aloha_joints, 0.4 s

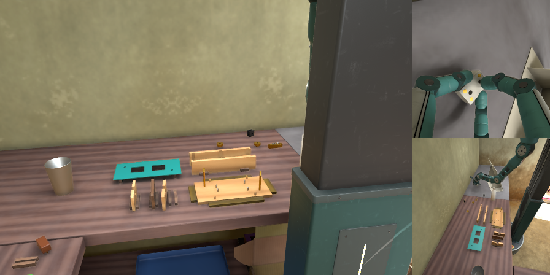R joints 30 25 62 3 -47 101, 531 -354 51, 5 -72 -69, -84 -40 36, 19, tips 0 -23 152, 7 4 147, -20 11 152. Torso joints 783. Base. Camera -621 358 534, 91 -11 -39, -13 -99 -3
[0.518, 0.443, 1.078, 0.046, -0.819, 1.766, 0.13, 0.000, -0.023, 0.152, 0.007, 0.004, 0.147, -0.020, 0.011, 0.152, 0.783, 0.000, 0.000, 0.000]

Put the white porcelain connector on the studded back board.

[0.518, 0.442, 1.093, 0.043, -0.833, 1.769, 0.04, 0.000, -0.015, 0.149, 0.010, 0.005, 0.148, -0.009, 0.005, 0.148, 0.783, 0.000, 0.000, 0.000]
